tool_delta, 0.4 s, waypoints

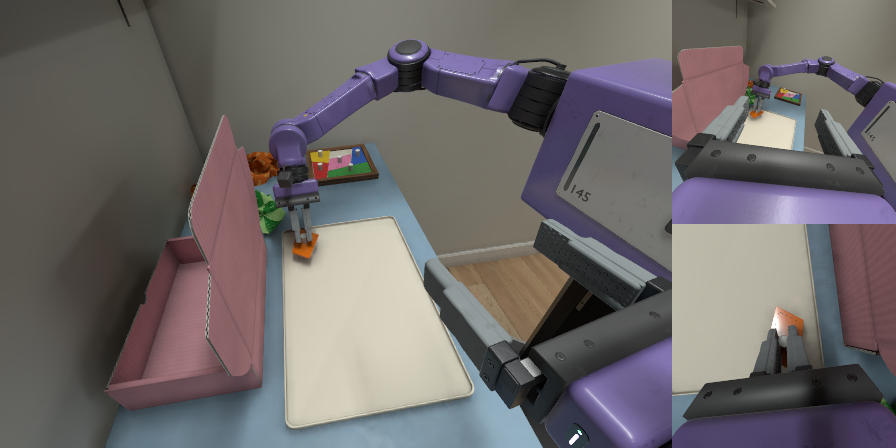R -99 465 513, 9 87 -49, -98 0 -18, 14. L 115 182 163, -31 7 95, 95 -5 32, 94. Base. Camera 516, -4 65 76, 100 6 0

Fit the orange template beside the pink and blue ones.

R477487452471500551486 L500500500 B500500500
